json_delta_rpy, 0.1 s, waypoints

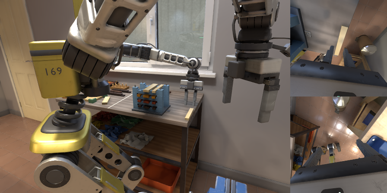R 398 -284 231, 0 0 -100, 0 -100 0, 110. L 484 160 62, -16 -20 -97, 79 -61 -1, 30. Base. Camera 86 -614 402, 19 93 -33, 98 -21 -4

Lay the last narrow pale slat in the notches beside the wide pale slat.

{"right": {"position": {"x": -0.1, "y": 0.0, "z": -0.6}}, "left": {"position": {"x": 1.7, "y": -1.3, "z": -5.1}, "rotation": {"roll": -0.2, "pitch": -0.2, "yaw": 0.2}}, "base": {"forward": -0.3, "left": 0.0, "turn_left": 0.0}}
